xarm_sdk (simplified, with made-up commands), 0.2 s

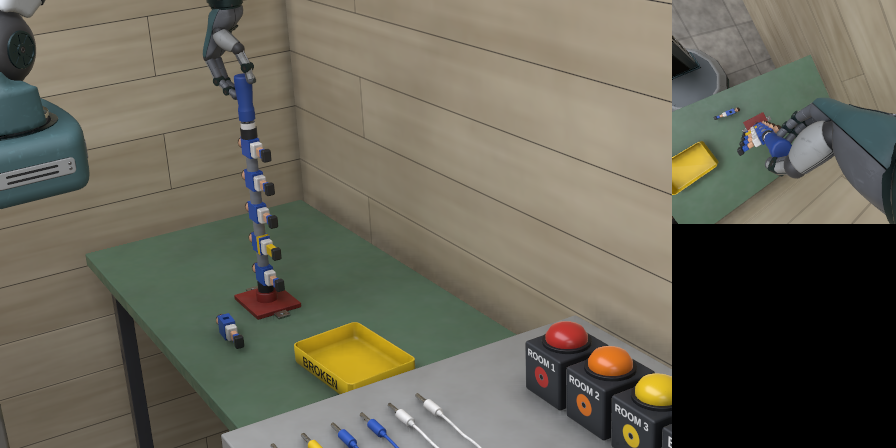R 537 265 1123, 18 -57 -80, -23 77 -60, 35, tips 15 21 124, 21 71 125, 3 71 125. Base. Camera -279 -1469 1600, 46 81 -37, 85 -52 -8
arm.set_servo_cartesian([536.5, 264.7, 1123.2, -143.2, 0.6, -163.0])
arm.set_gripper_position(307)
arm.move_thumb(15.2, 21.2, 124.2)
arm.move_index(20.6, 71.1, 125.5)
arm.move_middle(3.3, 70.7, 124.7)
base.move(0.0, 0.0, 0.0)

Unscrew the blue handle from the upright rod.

arm.set_servo_cartesian([535.5, 263.5, 1123.2, -142.9, 0.2, -133.9])
arm.set_gripper_position(177)
arm.move_thumb(15.4, 35.9, 120.8)
arm.move_index(20.2, 60.9, 123.5)
arm.move_middle(4.2, 66.3, 123.6)
